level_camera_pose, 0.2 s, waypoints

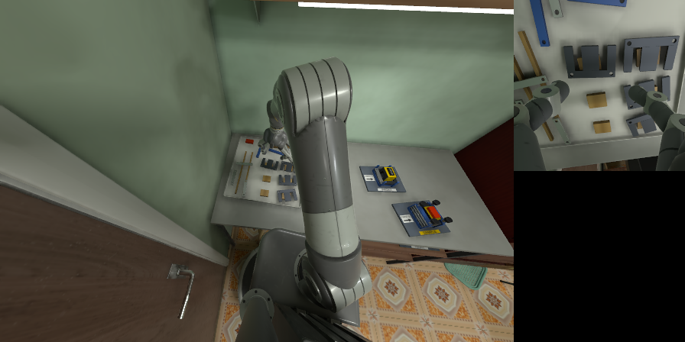R 87 709 548, 1 100 0, 93 -1 -36, 74, tips 0 -50 176, 30 124 157, 0 48 178, -30 125 157. Base. Camera 835, 0 85 53, 100 0 0
R522677387501600500593499464074t500500500i500500500m500500500r500500500 B500500500

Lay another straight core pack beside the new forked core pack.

R493678391500600500599500484075
